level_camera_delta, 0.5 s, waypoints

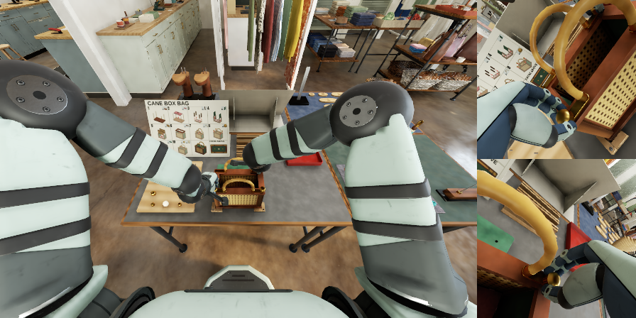R 87 537 384, 0 100 -1, 38 1 93, 12, tips 9 29 104, 21 50 105, 5 57 105, -9 34 50. L -95 537 292, 0 100 0, -12 0 -99, 12, tips 18 -28 104, 20 -56 105, 5 -50 104, -9 -34 49. Base. Head 0 50. Camera 680, 0 77 64, 100 0 0

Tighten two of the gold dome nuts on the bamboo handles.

R501500501501514499488t506520492i497491496m500487495r500501498 L500500501500513500488t493479491i498512496m500505498r500499499 B500500500 E501500
